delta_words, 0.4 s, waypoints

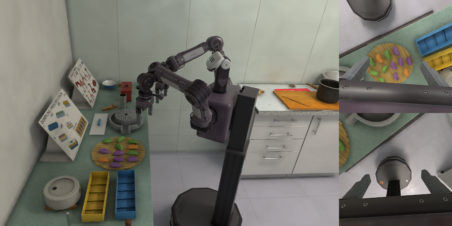R -5 813 1617, 0 100 0, 41 0 91, 110. L -85 737 1222, 0 100 0, -41 0 -91, 110. Base. Camera 1055, 3 50 87, 100 -6 0

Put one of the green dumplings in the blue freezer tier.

R near 1 tipaway 0 L near 1 tipaway 0 B566417444
